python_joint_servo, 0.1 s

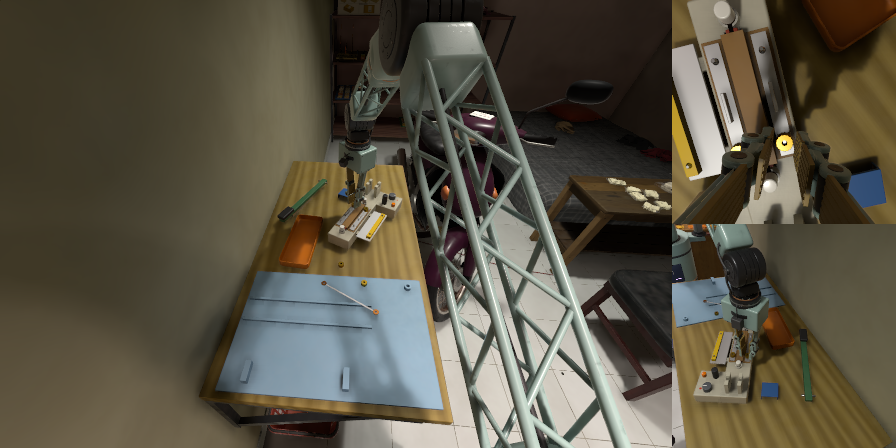R joints -13 53 78 0 49 -120, 937 217 95, 0 0 -100, 72 69 0, 26. Torso joints 145. Camera 63 217 760, 73 6 -68, 9 -100 0
arm.servo_j([-0.234, 0.928, 1.354, 0.003, 0.861, -2.100])
arm.gripper.move(0.026)
torso.move(0.145)

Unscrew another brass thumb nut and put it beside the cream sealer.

arm.servo_j([-0.234, 0.928, 1.354, 0.003, 0.860, -1.742])
